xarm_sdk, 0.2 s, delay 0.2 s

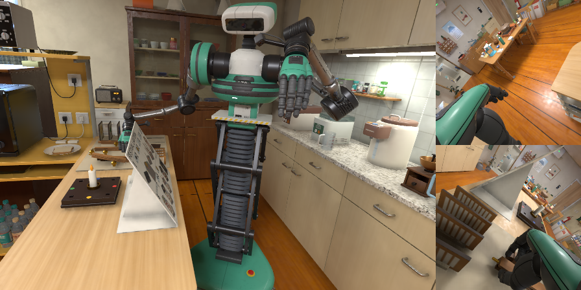R 96 -567 871, 14 5 -99, 90 42 15, 15, tips 15 25 125, 15 67 125, 6 43 74, -10 40 66, -21 39 59. L 534 169 1268, 0 0 -100, -100 0 0, 96, tips 15 12 123, 21 -106 124, 4 -106 125, -13 -107 122, -28 -104 102. Base. Camera 1182 142 1367, -93 -20 -32, -23 97 6
right.set_servo_cartesian([95.7, -567.4, 871.1, 171.4, 0.6, 114.8])
right.set_gripper_position(131)
right.move_thumb(14.5, 25.3, 124.7)
right.move_index(15.3, 66.8, 125.4)
right.move_middle(6.3, 43.3, 74.4)
right.move_ring(-9.7, 40.3, 66.4)
right.move_little(-21.2, 39.5, 59.2)
left.set_servo_cartesian([534.3, 168.6, 1267.8, 179.9, -0.1, -90.0])
left.set_gripper_position(850)
left.move_thumb(15.0, 12.0, 123.1)
left.move_index(21.1, -105.6, 124.2)
left.move_middle(4.0, -106.2, 125.3)
left.move_ring(-12.6, -106.9, 121.5)
left.move_little(-28.2, -104.4, 102.2)
base.move(0.0, 0.0, 0.0)

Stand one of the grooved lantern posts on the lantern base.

right.set_servo_cartesian([92.8, -570.5, 860.2, 172.1, 0.3, 114.8])
right.set_gripper_position(78)
right.move_thumb(14.5, 31.3, 124.7)
right.move_index(14.9, 65.4, 125.8)
right.move_middle(6.2, 43.2, 74.5)
right.move_ring(-9.7, 40.3, 66.6)
right.move_little(-21.0, 39.5, 59.3)
left.set_servo_cartesian([535.0, 167.2, 1267.9, 179.9, 0.0, -90.0])
base.move(-0.1, 0.0, 0.0)
